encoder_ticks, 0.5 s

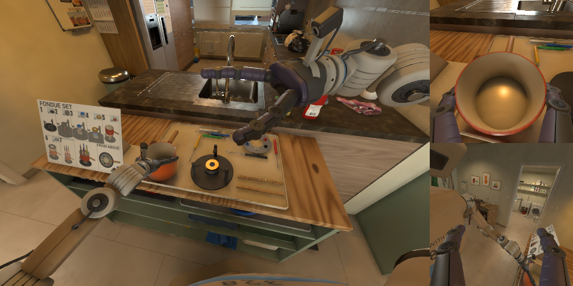R joints 121 66 -108 130 5 31 -172, 289 -78 487, -6 100 -7, 99 7 13, 126, tips 0 -74 146, 0 74 147. L joints 31 18 -45 95 -4 -58 134, 565 120 93, 79 -19 -58, -23 -97 1, 126, tips 0 78 143, 0 -80 143. Torso joints 534. Base. Head -13 44. Camera 99 -20 587, 70 -17 -69, -23 -97 0
3426,2800,820,3528,2101,2405,90,126,0,-74,146,0,74,147,2397,2250,1537,3132,2001,1391,3568,126,0,78,143,0,-80,143,534,0,0,2048,1896,2544

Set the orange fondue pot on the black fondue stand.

3426,2800,820,3527,2101,2405,90,126,0,-74,146,0,74,147,2422,2293,1708,3046,1600,1638,3594,126,0,54,150,0,-41,152,534,0,0,2048,1896,2544
